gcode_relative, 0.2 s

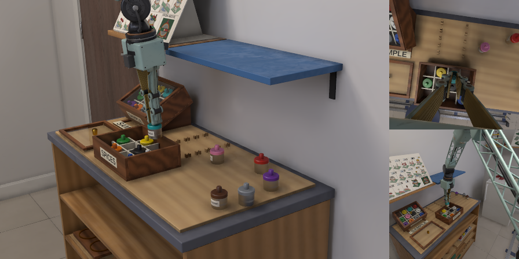R 788 -338 978, 10 0 -99, 0 -100 0, 12. Base. Camera 58 -1771 1480, 49 81 -33, 85 -53 -4

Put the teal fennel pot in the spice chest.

G91 G1 X-0.1 Y0.0 Z-25.2 A0.0 B0.0 C0.0 S0.0
